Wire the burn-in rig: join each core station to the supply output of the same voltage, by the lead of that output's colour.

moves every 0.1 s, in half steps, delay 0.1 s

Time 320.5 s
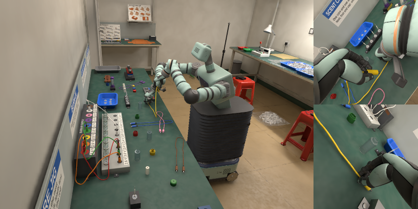C526 R489683617500600501411500454003t513530605i521544606m506546606e515635703 L506646604509599505600491500006t511470604i519452605m505452604e556629540

Rt500495499i500509500m500508499
Rt499493499i500511499m500509499
Rt499492500i500510500m500508500
Rt500496500i500507500m500504500
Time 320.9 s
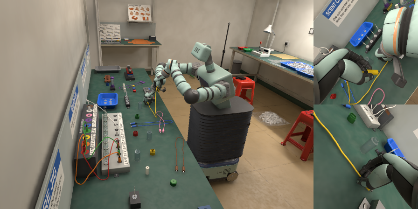C526 R489683617500600501411500454015t513525604i520553605m505554605e515635703 L506646604509599505600491500006t511470604i519452605m505452604e556629540

Rt500497500i500503500
Rt500499500i500501500
R502492500i500499500 Lt502493498
R502484500
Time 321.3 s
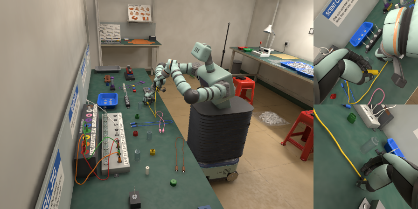C526 R489683617500600501411500454022t513522604i520557605m505556605e515635703 L506646604509599505600491500006t512470604i519452605m505452604e556629540

R502470502t500501500
R502454502
R499448506
R496448514
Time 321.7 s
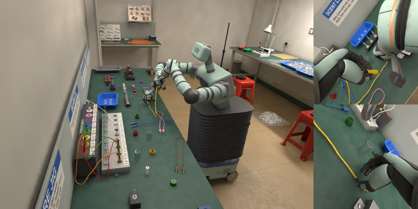C526 R489676617500600501411500454021t513522604i520556605m505556605e515630703 L506646604509599505600491500006t512470604i519452605m505452604e556629540

R491452523
R486460530
R486470532
R489478525
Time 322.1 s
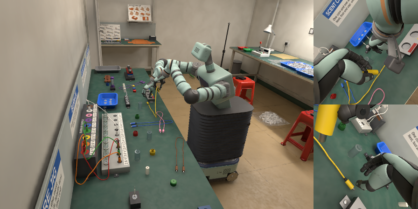C526 R486667623500600501411500454021t513523604i520556605m505556605e516626709 L506646604509599505600491500006t512470604i519452605m505452604e556629540

R496486514
hold
R502496500
hold
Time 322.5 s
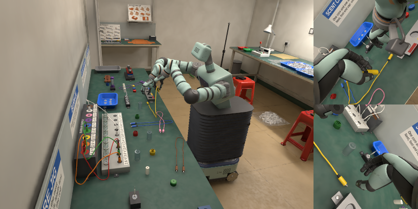C526 R485665625500600501411500454021t513523604i520556605m505556605e516625710 L506646604509599505600491500006t512470604i519452605m505452604e556629540

hold
R504506499500508500500
R509518495502516502500
R513534490502520502500
R513548490500522500500 Lm500501500
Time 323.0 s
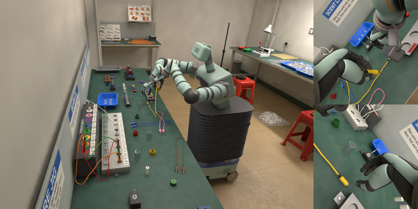C526 R486668624499600501408500461021t513523604i520556605m505556605e516626707 L506646604509599505600491500006t512470604i519452605m505452604e556629540

R511552493500514500500
R506550497500506502500
R504540501
R502526500
